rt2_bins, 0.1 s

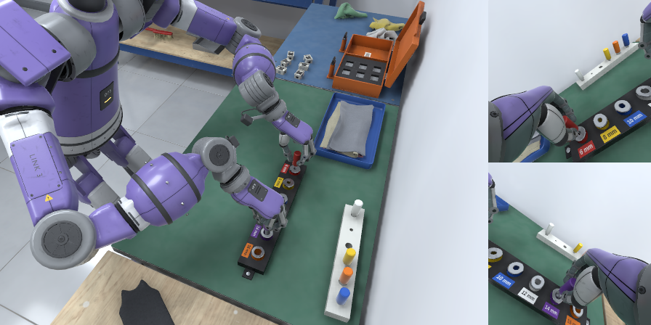R 526 -102 75, 7 0 -100, 100 0 7, 12, tips 15 34 124, 24 61 124, 6 60 125, -10 43 56. L 526 121 70, 11 -1 -99, -99 0 -11, 11, tips 15 -34 124, 24 -59 124, 6 -62 125, -10 -43 56. Base. Camera 648 -516 731, -27 63 -73, 92 40 0

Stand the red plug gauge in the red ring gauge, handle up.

0 128 128 127 128 128 128 255 128 128 128 128 128 128 128 128 128 128 128 128 128 128 127 128 128 128 255 128 128 128 128 128 128 128 128 128 128 128 128 128 128 128
